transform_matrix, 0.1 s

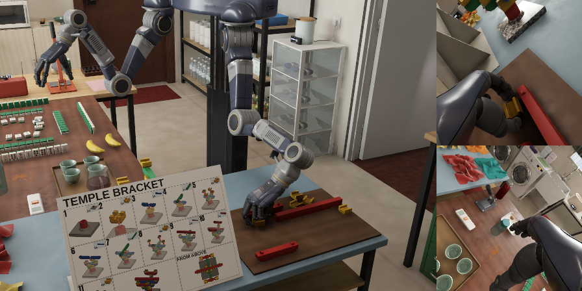R 521 -280 319, 0 0 -100, 100 0 0, 96, tips 15 -12 123, 21 106 124, 4 106 125, -13 107 122, -28 104 102. L 365 558 27, 0 -1 -100, -90 44 -1, 39, tips 15 -20 124, 24 -74 125, 6 -74 125, -10 -41 66, -21 -39 60. Base. Camera 1340 1281 837, -67 -61 -42, -68 73 1
right matrix: 0.000 1.000 -0.002 0.521 1.000 0.000 0.000 -0.280 0.000 -0.002 -1.000 0.319; gripper: 0.096; thumb: 0.015 -0.012 0.123; index: 0.021 0.106 0.124; middle: 0.004 0.106 0.125; ring: -0.013 0.107 0.122; little: -0.028 0.104 0.102
left matrix: -0.442 -0.897 0.005 0.365 -0.897 0.442 -0.008 0.558 0.005 -0.008 -1.000 0.027; gripper: 0.039; thumb: 0.015 -0.020 0.124; index: 0.024 -0.074 0.125; middle: 0.006 -0.074 0.125; ring: -0.010 -0.041 0.066; little: -0.021 -0.039 0.060
base: 0.000 0.000 0.000

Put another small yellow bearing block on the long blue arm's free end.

right matrix: 0.000 1.000 -0.003 0.521 1.000 0.000 0.001 -0.280 0.001 -0.003 -1.000 0.319
left matrix: -0.442 -0.897 0.005 0.365 -0.897 0.442 -0.007 0.558 0.004 -0.008 -1.000 0.025; ring: -0.010 -0.041 0.065
